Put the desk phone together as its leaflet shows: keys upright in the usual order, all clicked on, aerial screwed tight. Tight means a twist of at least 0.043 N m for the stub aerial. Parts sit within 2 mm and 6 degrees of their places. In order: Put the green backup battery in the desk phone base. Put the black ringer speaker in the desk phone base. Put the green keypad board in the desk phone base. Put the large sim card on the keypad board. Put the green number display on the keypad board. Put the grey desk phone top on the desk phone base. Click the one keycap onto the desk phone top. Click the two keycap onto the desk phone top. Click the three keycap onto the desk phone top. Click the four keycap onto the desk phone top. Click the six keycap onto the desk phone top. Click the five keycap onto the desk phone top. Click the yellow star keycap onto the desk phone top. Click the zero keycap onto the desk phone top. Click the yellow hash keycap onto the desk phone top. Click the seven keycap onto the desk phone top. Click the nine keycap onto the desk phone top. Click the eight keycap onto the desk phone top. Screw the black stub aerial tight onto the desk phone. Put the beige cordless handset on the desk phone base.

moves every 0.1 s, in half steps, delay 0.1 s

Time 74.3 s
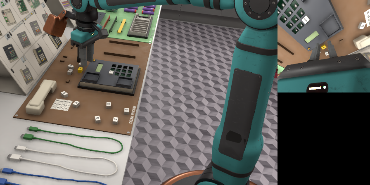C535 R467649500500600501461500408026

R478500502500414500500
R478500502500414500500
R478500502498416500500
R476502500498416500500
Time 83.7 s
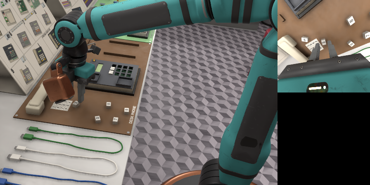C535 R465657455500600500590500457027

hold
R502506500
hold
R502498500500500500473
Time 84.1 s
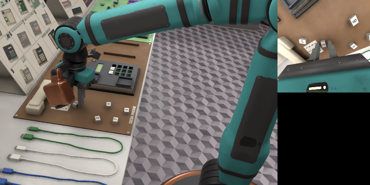C535 R465660454500600500590500457027

hold
hold
hold
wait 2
R504480506500498500500
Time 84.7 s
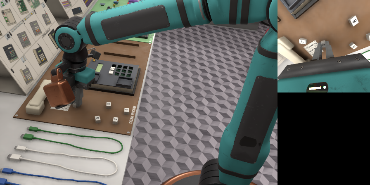C535 R465660454500600500590500457013

R508462518500496500500
R523446546500492500500
R537446574500490500500
R549454597502486500500
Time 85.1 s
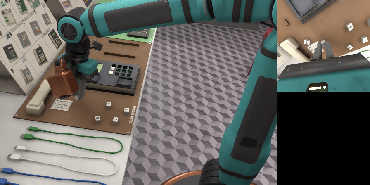C535 R468652462499600499592500461013

R555466607502484498500
R555476613502482498500
R557484615502484498500
R557494615502484500500
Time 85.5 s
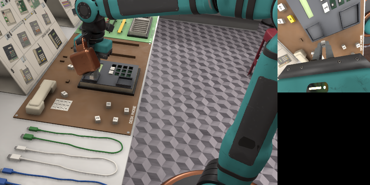C535 R477647480499600499596500471013

R557500615502484500500
R555508611502482498500
R551514605502484498500
R541520580502488498500
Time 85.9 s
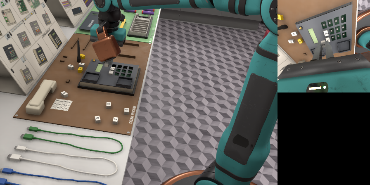C535 R487647501499600499598500481013

R529524554502492498500
R514518526
R506508508
hold
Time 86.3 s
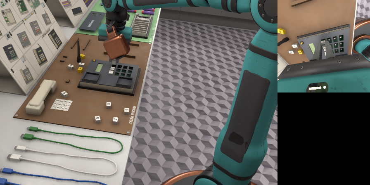C535 R491651511500600500599500486013

hold
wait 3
R500506498
R500514498
R500520498
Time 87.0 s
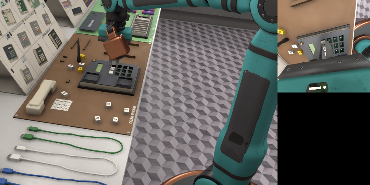C535 R491652511500600500599500486013

R502518498
R502510498
hold
hold
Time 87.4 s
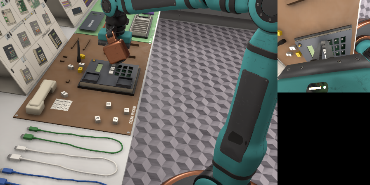C535 R491655511500600500599500486013

R500506498
R500512498
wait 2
R502504498
R502500498500500500510
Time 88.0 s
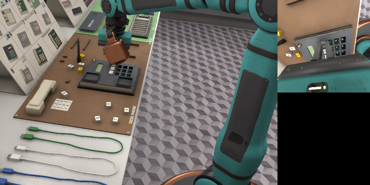C535 R491655511500600500599500486013

R502498498500500500507
hold
hold
hold
hold
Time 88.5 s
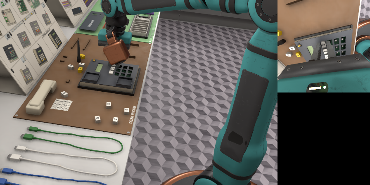C535 R491656511500600500599500486020

R496482500
R488466502
R462458504500502500500
R436460509500504500500
R410476515500506500500
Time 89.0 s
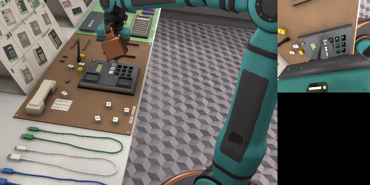C535 R487650511500600500599500485020

R400494517500506502504
R398514515500504502500
R408524513500504502500
R434528509
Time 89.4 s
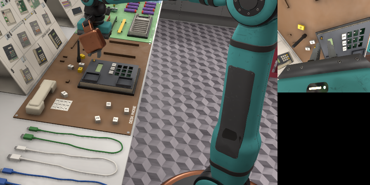C535 R471649514500600500598500482024

R460524506
R482514502502502500500
hold
hold
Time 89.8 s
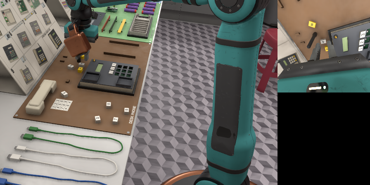C535 R461654516500600500598500481024

R502498498500500502500
hold
hold
hold
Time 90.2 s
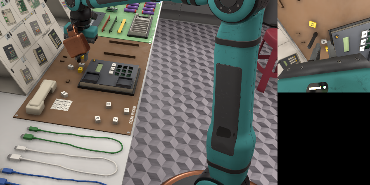C535 R461654516500600500598500480024

R502508498
R502518498500502500500
R502526498
R502524498
